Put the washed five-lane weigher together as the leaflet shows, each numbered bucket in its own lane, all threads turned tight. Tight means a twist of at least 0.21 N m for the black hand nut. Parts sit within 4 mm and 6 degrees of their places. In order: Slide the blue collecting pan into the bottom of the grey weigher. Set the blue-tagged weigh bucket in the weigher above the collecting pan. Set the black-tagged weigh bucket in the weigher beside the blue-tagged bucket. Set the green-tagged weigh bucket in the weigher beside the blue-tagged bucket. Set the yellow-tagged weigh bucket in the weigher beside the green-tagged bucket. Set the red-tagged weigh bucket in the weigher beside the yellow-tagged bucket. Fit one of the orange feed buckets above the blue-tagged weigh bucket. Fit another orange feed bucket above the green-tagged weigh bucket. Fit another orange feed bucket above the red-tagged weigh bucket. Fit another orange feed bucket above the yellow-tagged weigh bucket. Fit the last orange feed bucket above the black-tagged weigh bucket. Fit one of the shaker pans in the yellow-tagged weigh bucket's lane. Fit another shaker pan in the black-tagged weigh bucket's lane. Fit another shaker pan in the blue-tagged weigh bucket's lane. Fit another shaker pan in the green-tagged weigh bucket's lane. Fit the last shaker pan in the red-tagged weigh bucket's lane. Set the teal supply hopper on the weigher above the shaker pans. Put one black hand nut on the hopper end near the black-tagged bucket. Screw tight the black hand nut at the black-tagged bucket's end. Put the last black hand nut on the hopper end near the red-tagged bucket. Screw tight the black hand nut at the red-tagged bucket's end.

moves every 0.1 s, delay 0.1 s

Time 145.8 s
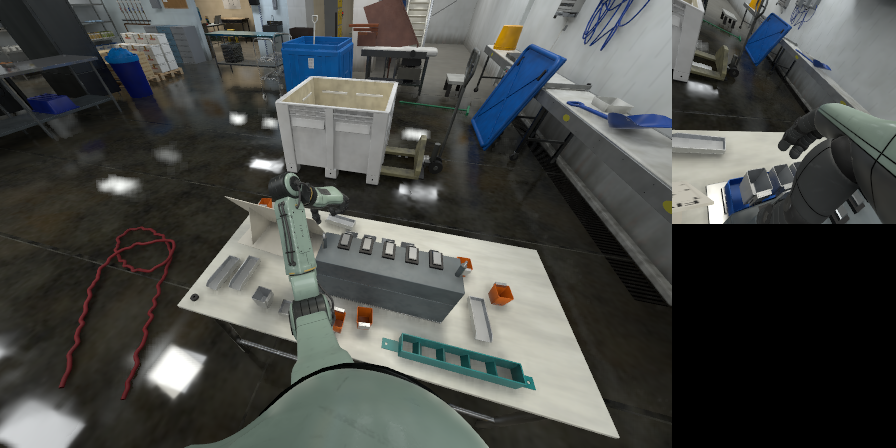C545 R496641404509598516582483555078t520507649i531604650m508605650r487548579e488641308 E515545

R449512469498487500500
R451515468498487500500
R452518467497487500500
R453521466497487500500
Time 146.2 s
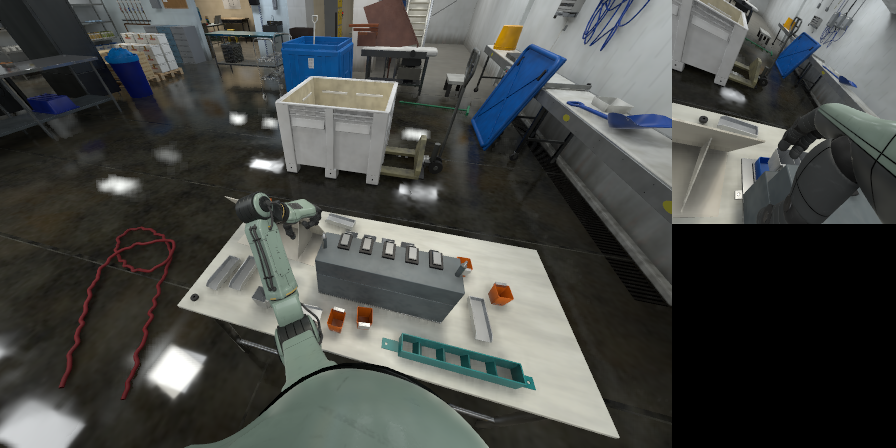C545 R473645390506599516568484571078t520507649i531604650m508605650r487548579e481648297 E515545

R455525466497488500500
R457529467497488500500
R459533468497488500500
R462536468498488500500
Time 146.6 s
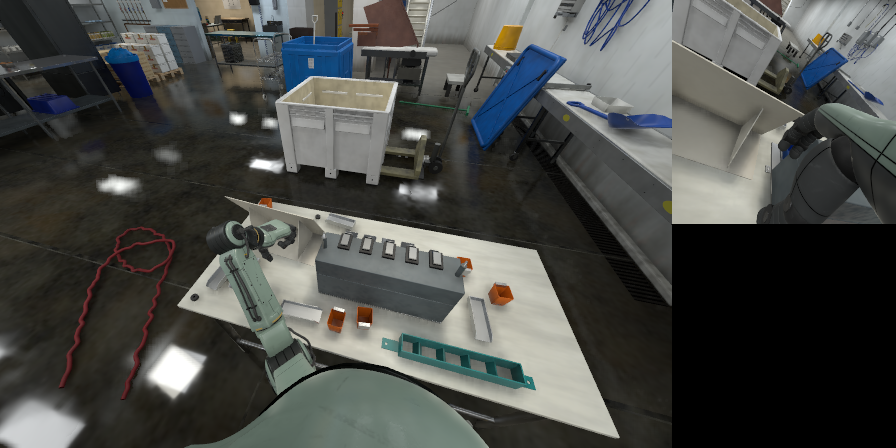C545 R453656375505599513553487583078t520507649i531604650m508605650r487548579e478654284 E515545

R466541471498489500500
R470545474498490500500
R477547480498492500500
R484545486499493500500
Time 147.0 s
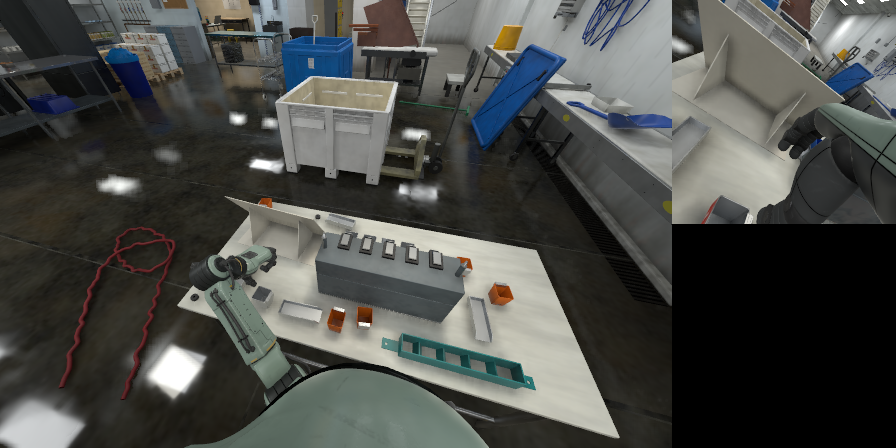C545 R437673362504599511538488592078t520507649i531604650m508605650r487548579e480660271 E515545

R491535492
R496523497499498501500
R499511499
hold
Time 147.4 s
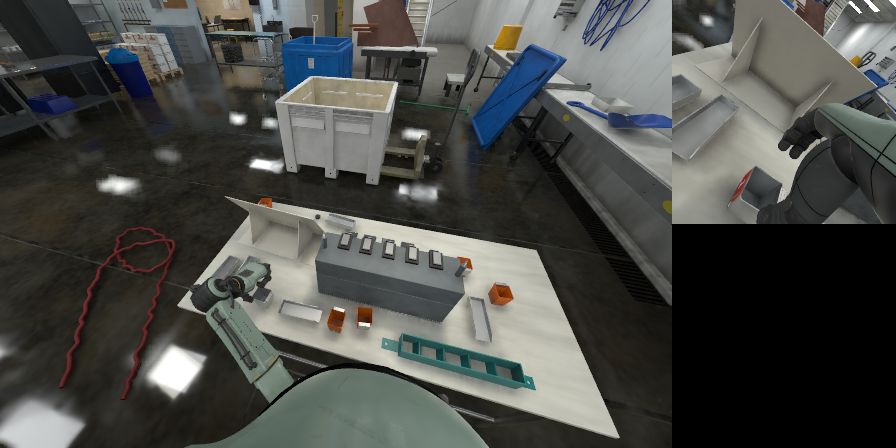C545 R432689358504599510532490594078t520507649i531604650m508605650r487548579e484662266 E515545

hold
hold
R501506500
R501512500501500500500
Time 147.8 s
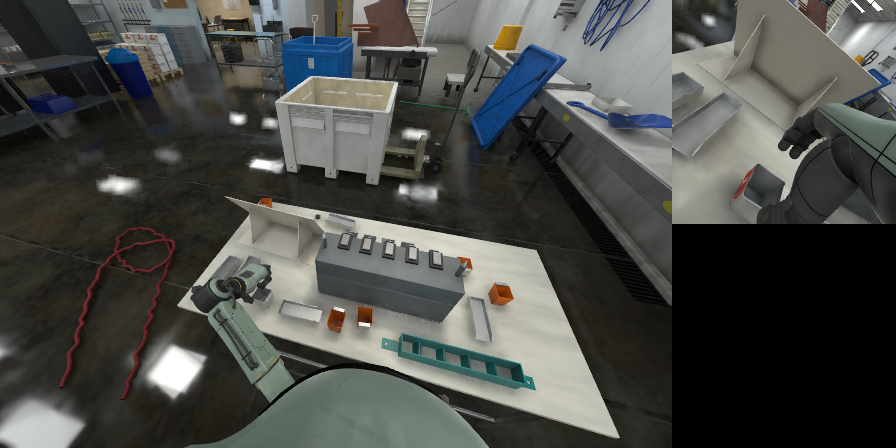C545 R432690358503599510532490594078t520507649i531604650m508605650r487548579e484662265 E515545

R501516500
R501517499
R500516499
R500515500
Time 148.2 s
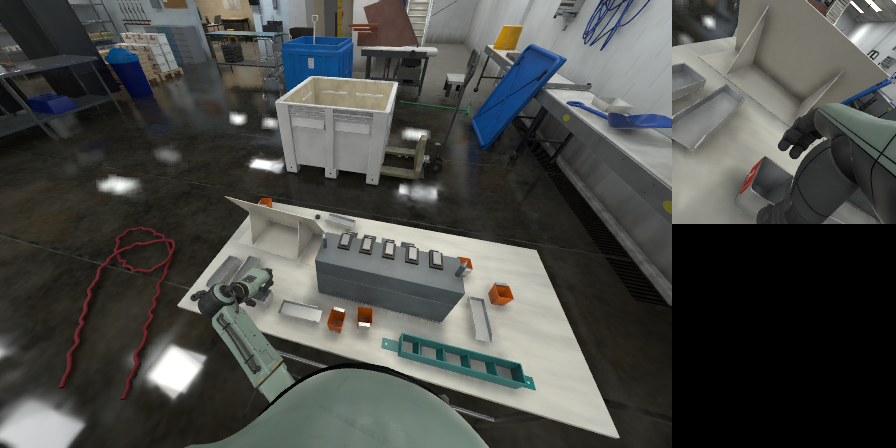C545 R432698357503599510532489594078t520507649i531604650m508605650r487548579e486663264 E515545

R500512500
R501509500
R500505500
hold
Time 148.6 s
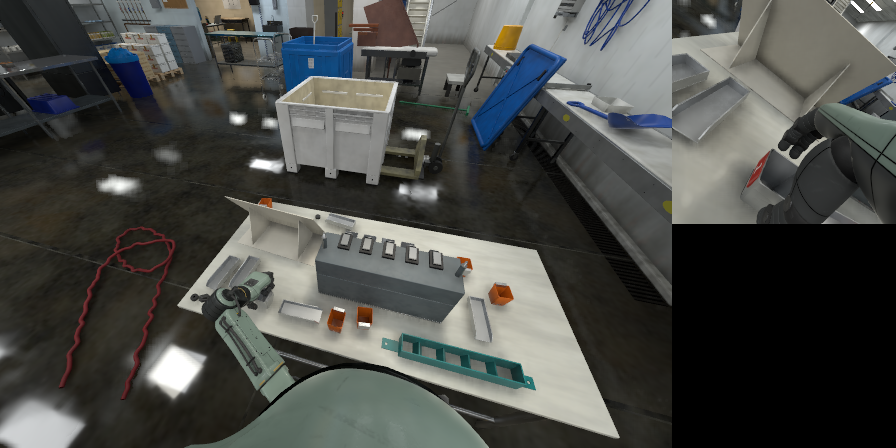C545 R433702357503599510532489594078t520507649i531604650m508605650r487548579e486663263 E515545

hold
Rt500502500i499499500m500498500
Rt500506500i499495500m500495500
Rt500509500i500492500m500491500
Rt500511500i500490500m500490499
Rt500511500i500489500m500489499
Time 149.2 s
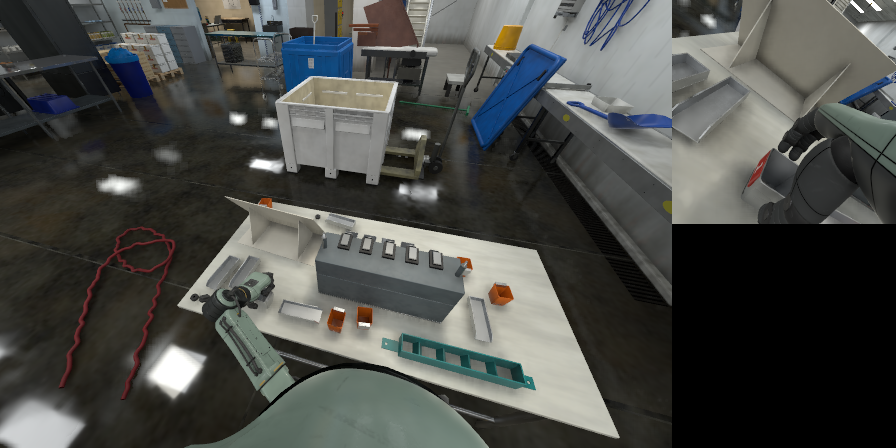C545 R432702357503599510532489594069t520512649i530600650m508600650r487548579e487663263 E515545

Rt500510500i500489500m500489500
Rt500509500i500495500m500498500
Rt500501500i500499500
Rt500507499i499497499m500498499r500500498
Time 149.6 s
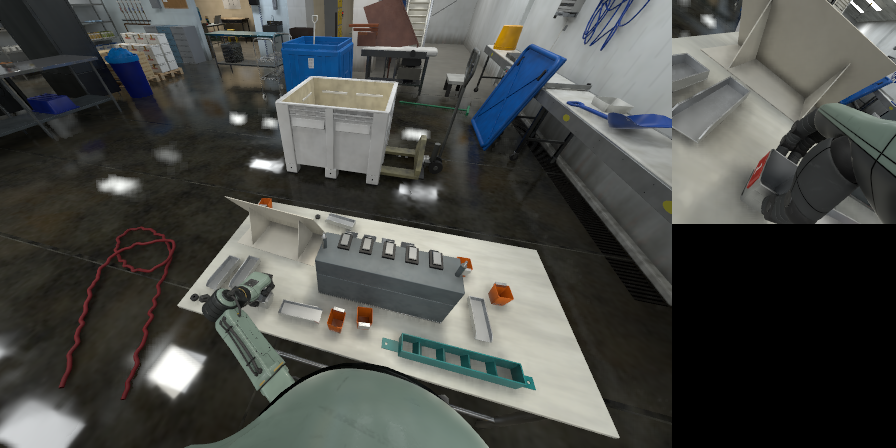C545 R432702357503599510532489594053t520520649i531591650m508592650r487548579e487663263 E515545

Rt501513498i499493499m500493498r500500496
Rt501514497
Rt501516497i500490498m500491498r500500496
Rr500500497
Rr500500497
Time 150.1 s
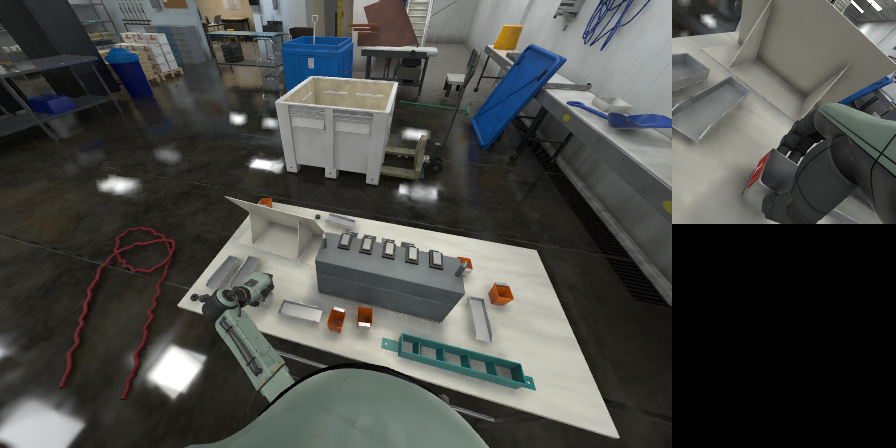C545 R432702357503599510532489594050t520521649i531590650m508591650r487548575e487663263 E515545

Rr500501497
R500498500
R500491500i499492499r500501497
R500480501
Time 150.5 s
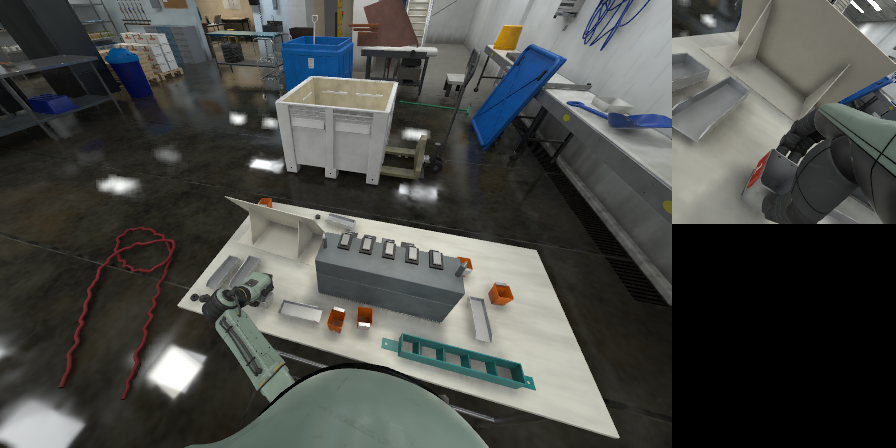C545 R433702357503599510532489594050t520521649i531589650m509590650r487549571e487663263 E515545

R502465503500501500500r500501497
R504453506500502500500
R507445512501503501500
R511442517501504501500t502517498r500502499
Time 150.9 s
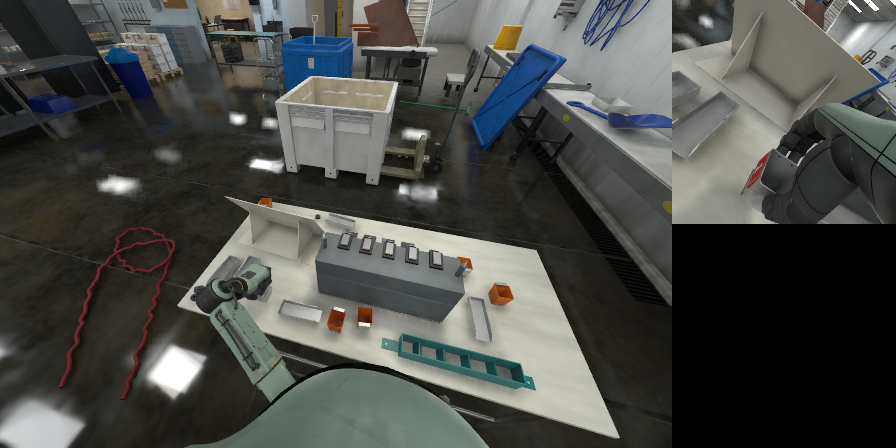C545 R433688359503599511533489594050t520521649i531589650m509590650r487550568e484662266 E515545

R516443522501505501500
R520445526501506501500
R525448529501506501500
R528451530502506501500
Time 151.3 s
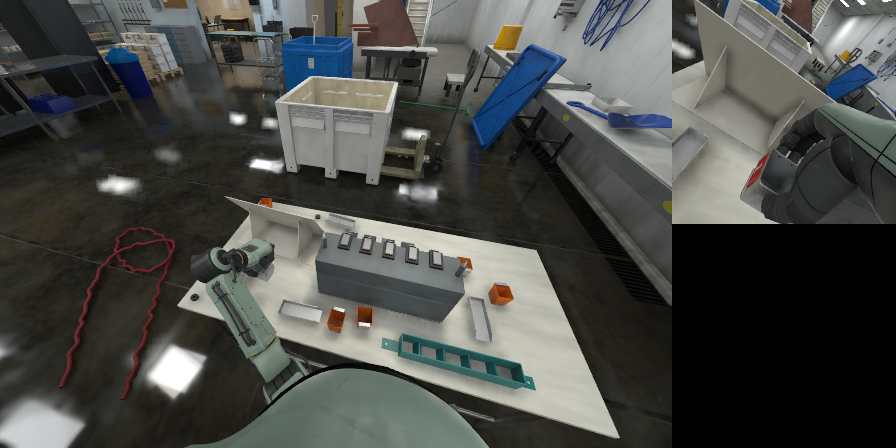C545 R440663368501599512540488591050t520521649i531590650m509590650r487552567e478657277 E515545

R532454531502507501500
R534457532502507501500
R537460532503507501500
R540462531503508501500
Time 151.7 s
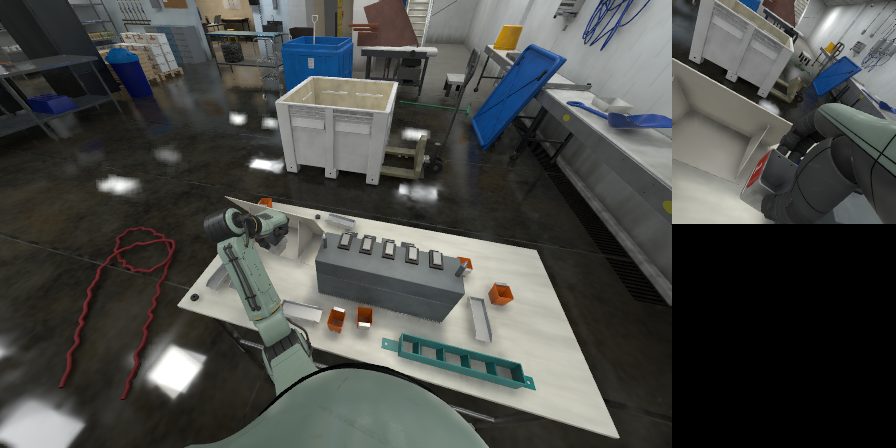C545 R453643382500599515549487586050t520521649i531590650m509590650r487552567e476649292 E515545

R542464529502509501500
R544466529502509501500
R547468527502509501500
R549470526502509500500
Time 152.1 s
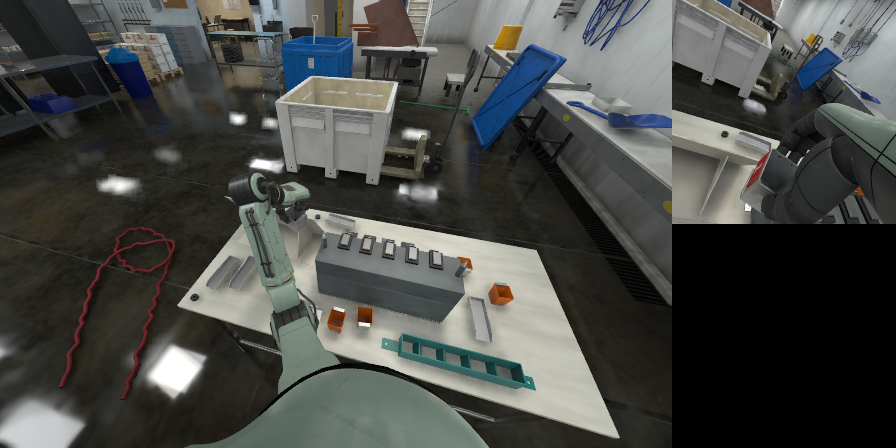C545 R472627395500598517560486579050t520521649i531590650m509590650r487552567e480640307 E515545

R551472524502510500500
R553474522502510500500
R555476520502511500500
R556479518502512500500
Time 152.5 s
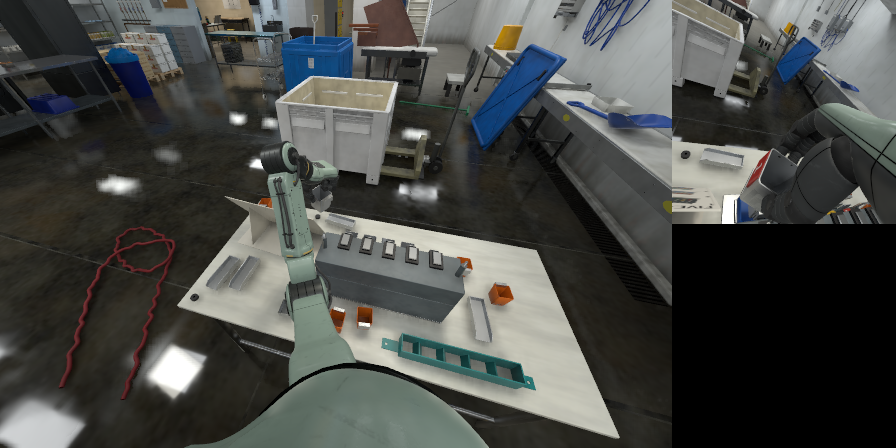C545 R494615407502598519571485569050t520521649i531590650m509590650r487552567e488630319 E515545

R558481515501512500500
R559484513500512499500
R560487510500513499500
R561490507500514499500
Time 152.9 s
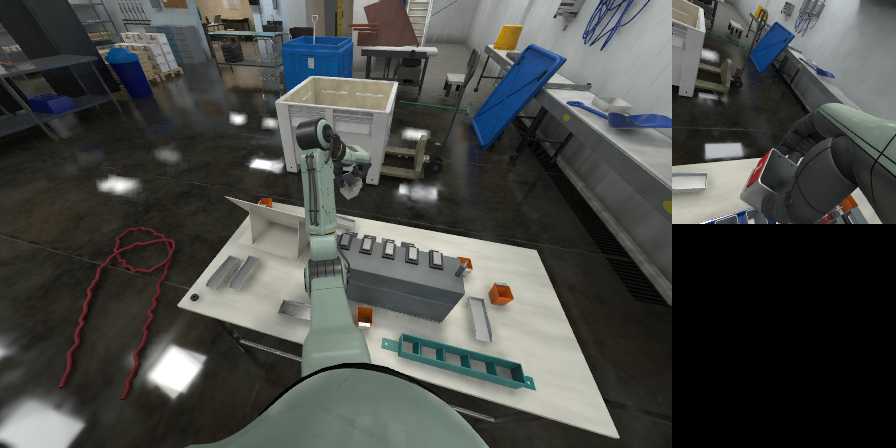C545 R520607414505598519582485555050t520521649i531590650m509590650r487552567e500622327 E515545

R562494503500515499500
R562498500499515500500
R561503497499516500500
R561508494498517500500
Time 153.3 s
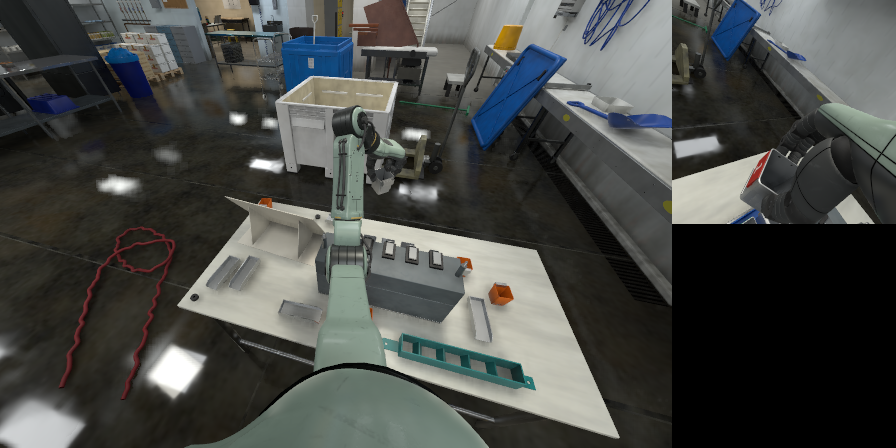C545 R547605416509598516592486535050t520521649i531590650m509590650r487552567e513615332 E515545

R558516490497517500500
R555523487497517500500
R550531484497517500500
R545538483497516500500
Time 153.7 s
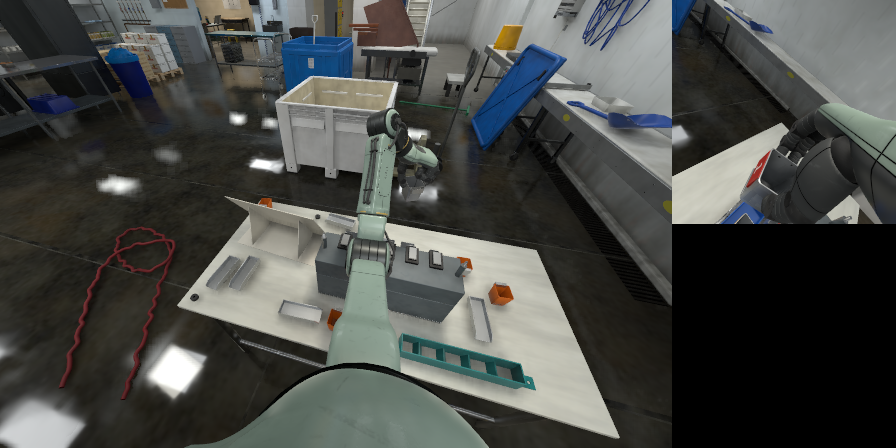C545 R574612412511599509599488511050t520521649i531590650m509590650r487552567e525611332 E515545

R538545483498515500500
R531551484498514501500
R524555486498511501500
R518558487498509501500
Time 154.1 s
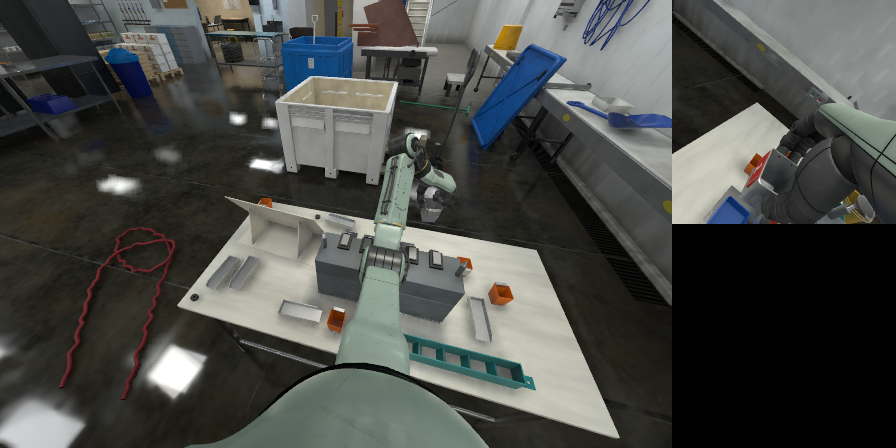C545 R591631404511599502599489488050t520521649i531590650m509590650r487552567e533615328 E515545

R513560489499508500500
R509560492499506500500
R505556495499504500500
R502549497500503500500
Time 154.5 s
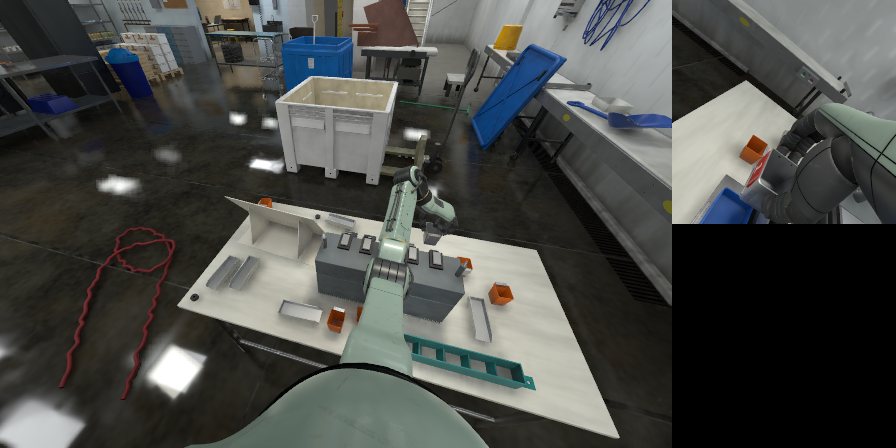C545 R598658399510599498597490476050t520521649i531590650m509590650r487552567e535622323 E515545

R501536498
R500523498500501500500
R500511499
R500502500
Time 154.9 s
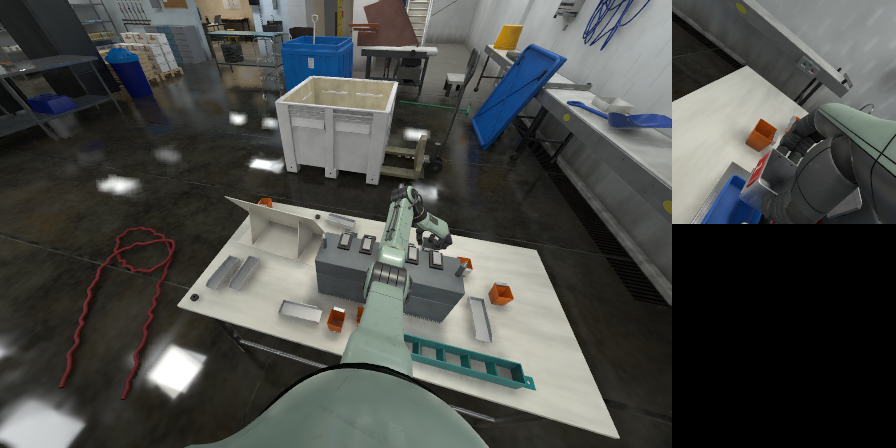C545 R599675398510599497596490473050t521521649i531590650m509590650r487552567e535623322 E515545

hold
hold
hold
R499500498
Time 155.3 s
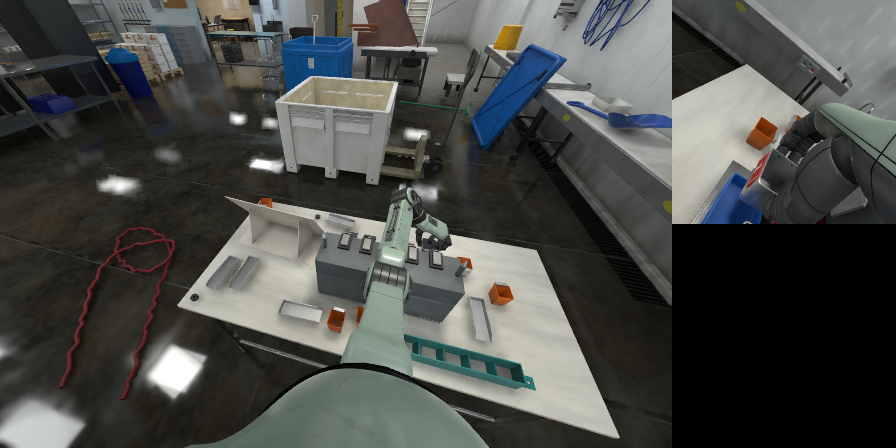C545 R599676398510599498596490473050t521521649i531590650m509590650r487552567e535623322 E515545

R499501496
R498502494500499501500
R499501495
R499501495
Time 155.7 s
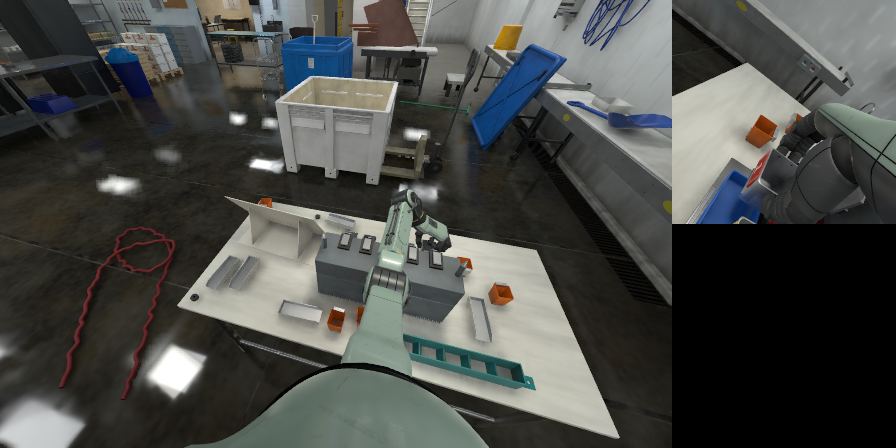C545 R598677397509600498596491474050t521521649i531590650m509590650r487552567e535626320 E515545

R499502495
R499503496
R499504498
R499505499
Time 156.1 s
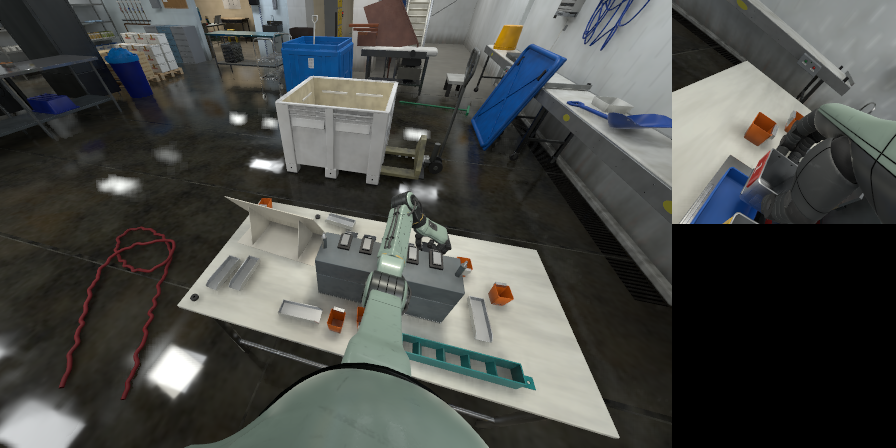C545 R598678395509600498596491474050t521521649i531590650m509590650r487552567e534628319 E515545

R500505500
R500505500
R500505499
R500505499
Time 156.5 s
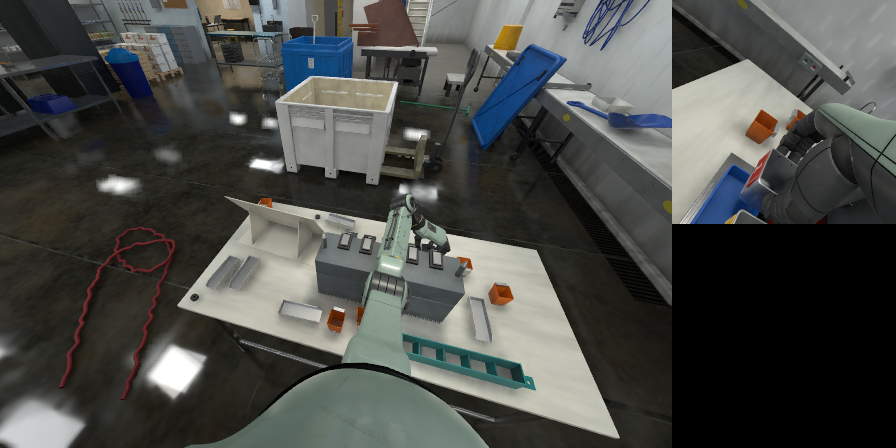C545 R598681395509600498596491474050t521521649i531590650m509590650r487552567e534628318 E515545

R500505500
R500505500
R500503500
R500501499
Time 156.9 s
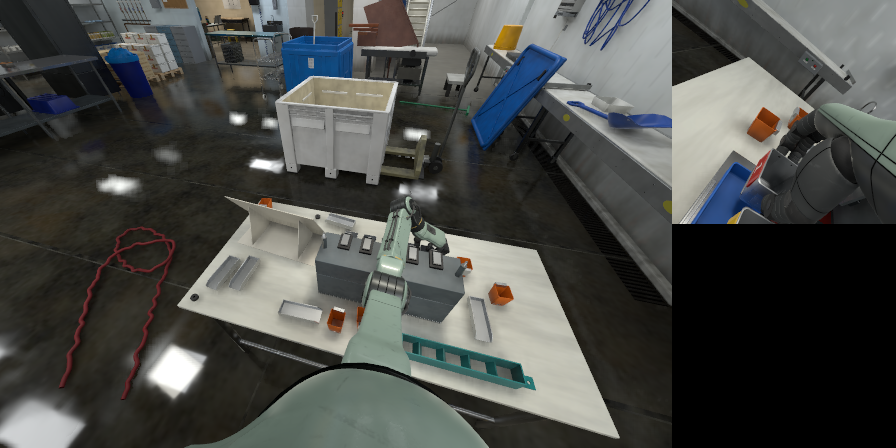C545 R598683395509600498596491474050t521521649i531590650m509590650r487552567e534628319 E515545

hold
Rt500516497
hold
R499500500t500508499i499496500m500496499
Rt500500501i500500501m500500501
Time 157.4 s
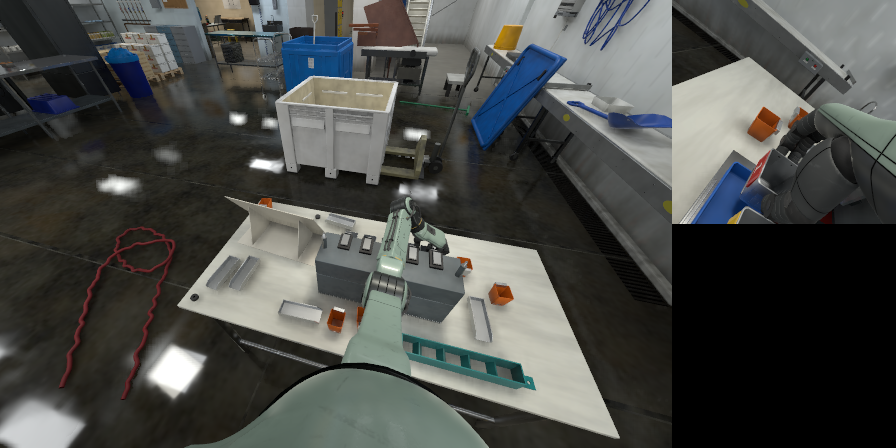C545 R598683395509600498596491474050t521521649i531590650m509590650r487552567e534629318 E515545

Rt500499500i500501500m500501500
hold
Rt500499499i500501499m500501499
Ri500501500m500501500
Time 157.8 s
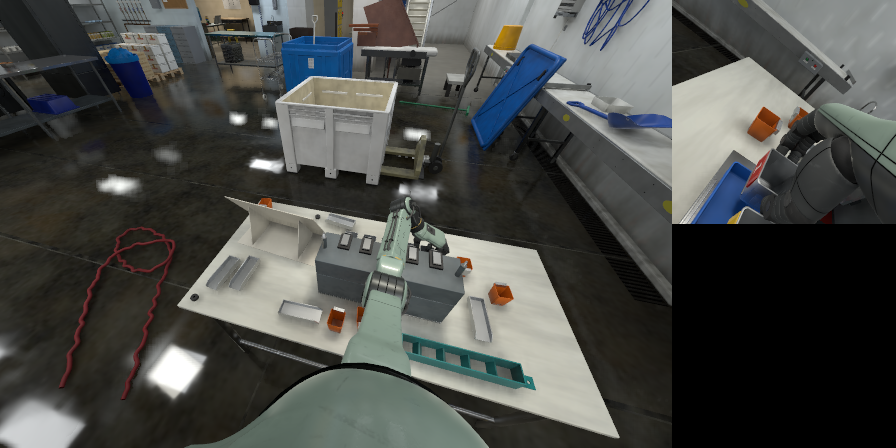C545 R598683395509600498596491474053t521519649i531591650m509591650r487552567e534628319 E515545

Rt500495500i500504500m500504500
Rt500494500i500504500
R500500500t500494500i500502500
Rt500494500
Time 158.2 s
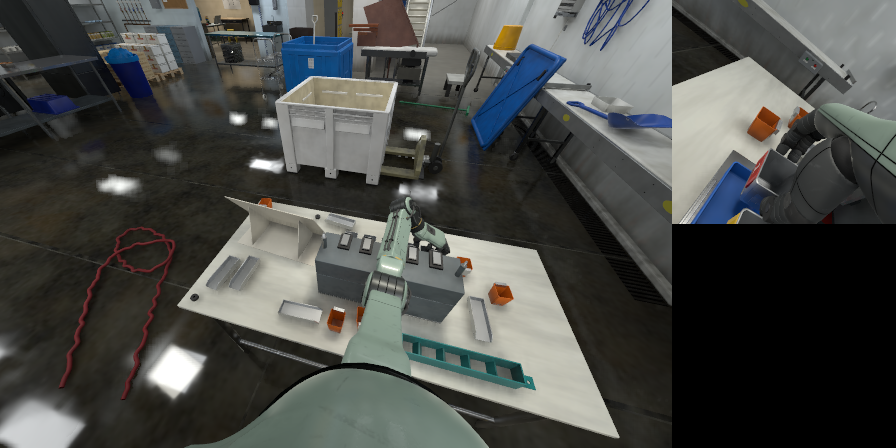C545 R598683395509600498596491474059t521517649i531595650m509595650r487552567e534628319 E515545

hold
R499500500
Rt500495500
hold
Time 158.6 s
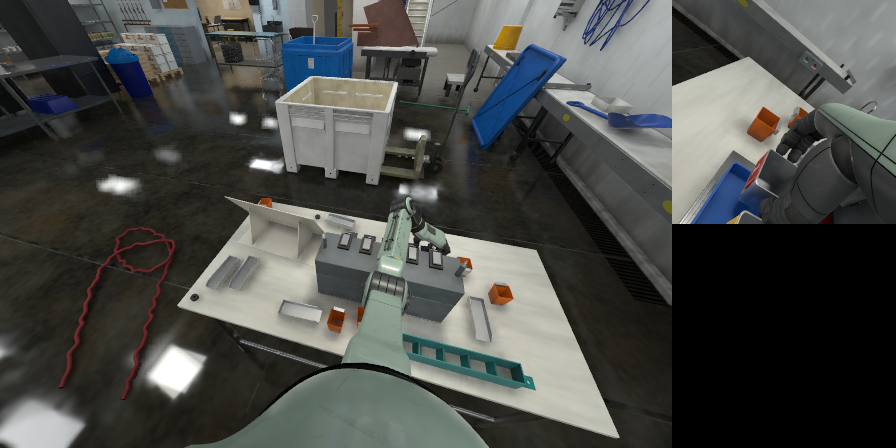C545 R598683395509600498596491474060t521516649i531595650m509595650r487552567e534628319 E515545

hold
R499494500
R499488500
R499483501
R500482501t499495500i500503500m500503500r500499503
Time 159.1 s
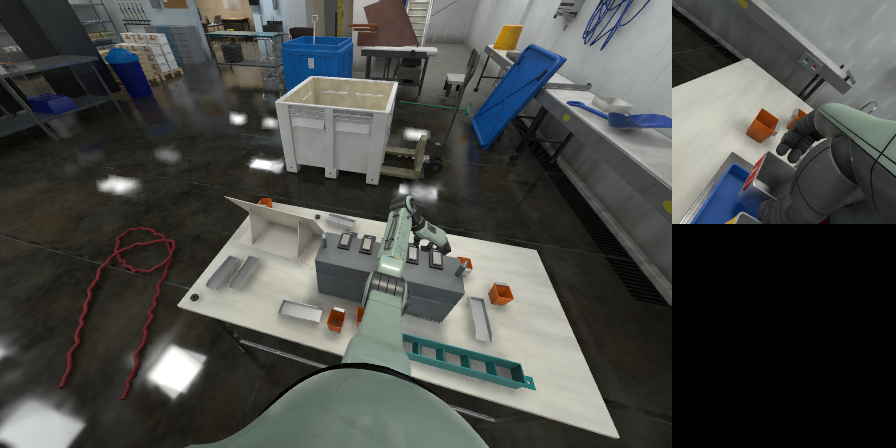C545 R598680395509600498596491474064t521513649i531595650m509595650r487552567e534628319 E515545

R501488503i500507500m500506500r500498506
R501496503t499496500i500509500m499509500r500499506
R500502500r500499507
R499504497r500499506
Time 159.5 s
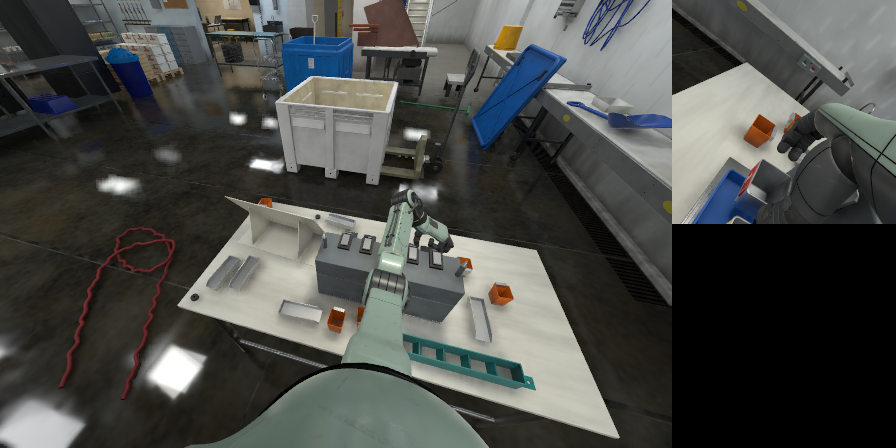C545 R598676396509600498596491474074t520508649i531601650m509601650r487550572e535627320 E515545

Rm500501500r500498505
hold
Rr500499502
hold
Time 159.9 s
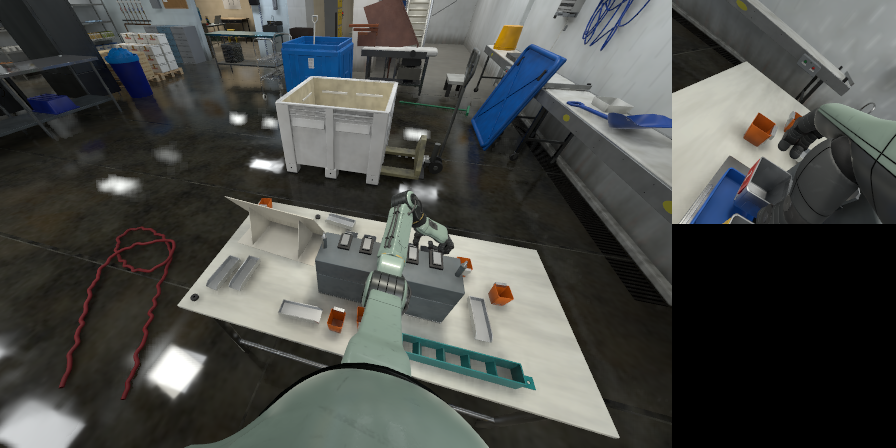C545 R598677395509600498596491474079t520507649i531604650m508605650r487548579e534628319 E515545

hold
R500496499e500496500
R500489499e500490500
R500482500e501483500
R500477500e501479500
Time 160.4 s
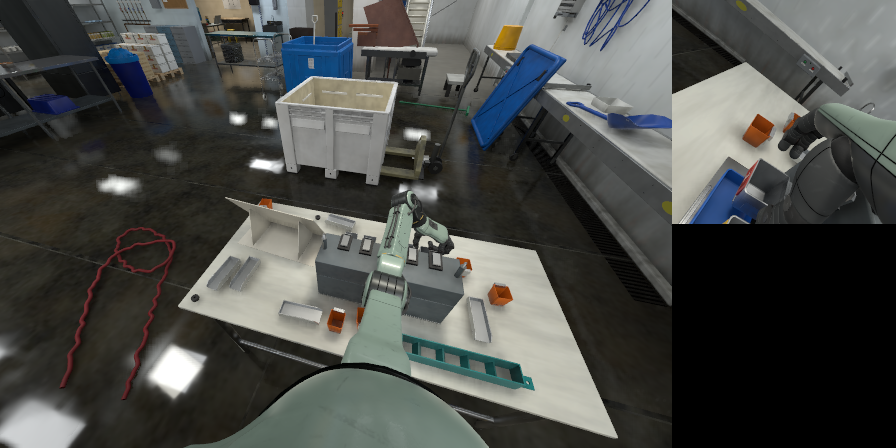C545 R598676395509600498596491474079t520507649i531604650m508605650r487548580e534628319 E515545

R500473500e501478500
R500475500e501479500
R500479500e500480500
R500481500e500480500
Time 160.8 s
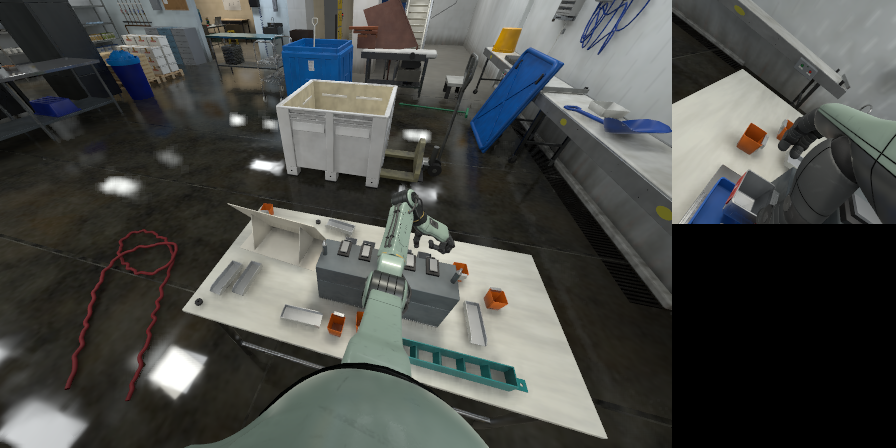C545 R598675395509600498596491474079t520507649i531604650m508605650r487548580e534628319 E515545

R500481500e500480500
R500481500e500480500
R500481500e500480500
R500481500e500480500
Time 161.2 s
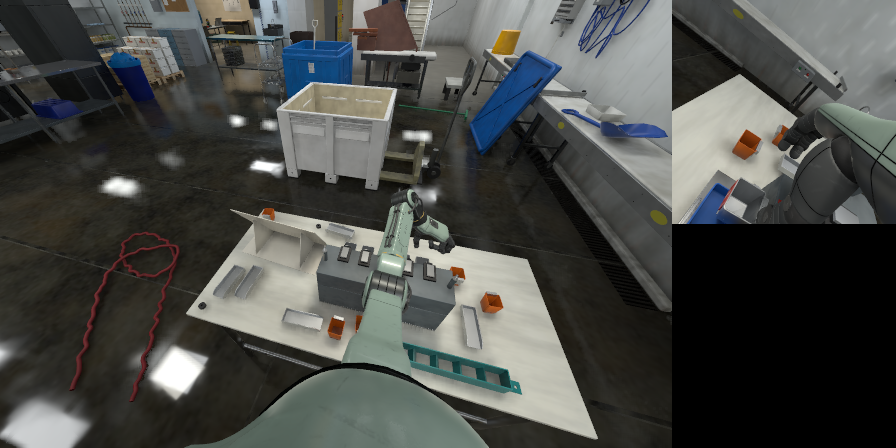C545 R598675395509600498596491474079t520507649i531604650m508605650r487548580e534628319 E515545

R500485500e500480500
R500492500e500486500
hold
hold
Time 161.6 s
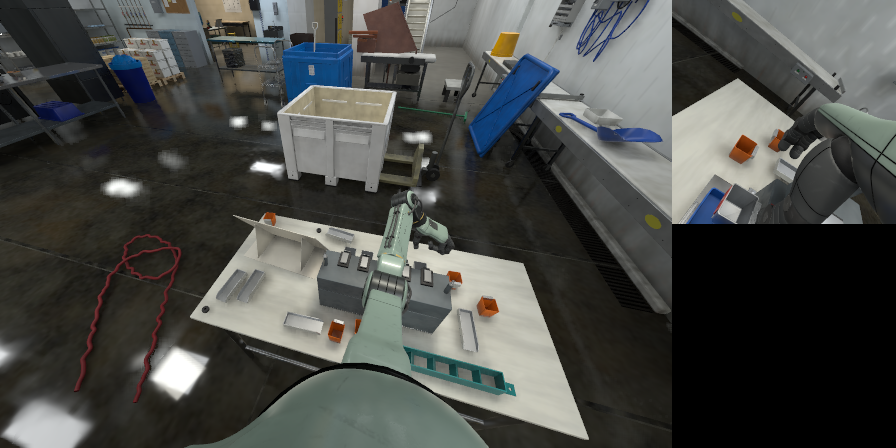C545 R598677395509600498596491474079t520507649i531604650m508605650r487548580e534628319 E515545

hold
hold
R499498499500499500500
R496492498500494500500
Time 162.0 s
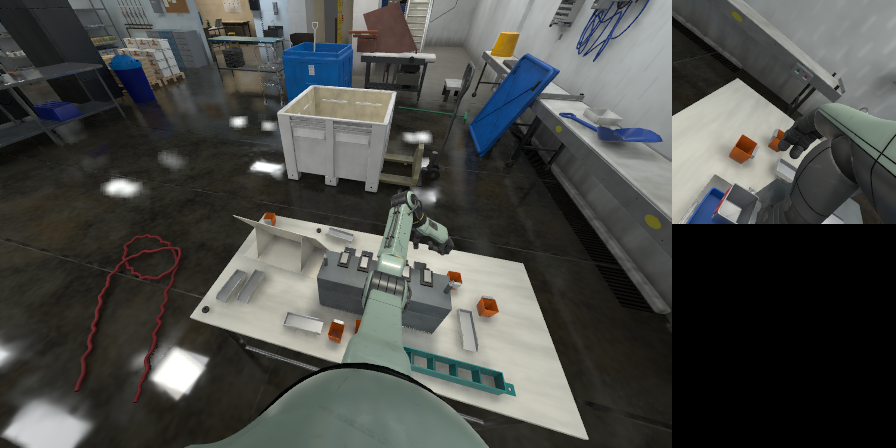C545 R598677395509600498596491474079t520507649i531604650m508605650r487548580e534628319 E515545

R492486496499489500500
R485485493499485499500
R480488490499483499500
R478490489498482499500
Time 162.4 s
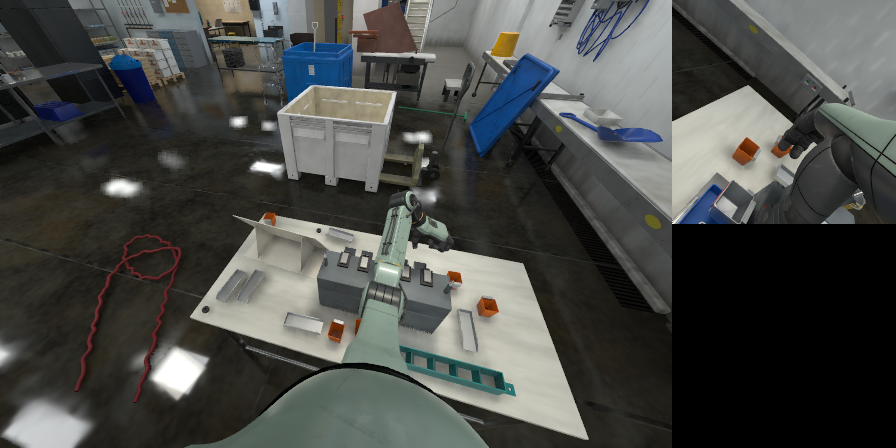C545 R593671393510599498599490492079t520507649i531604650m508605650r487548580e530639310 E515545

R476491487498480499500
R473493483498479499500
R471493481498479499500
R468494479499478498500
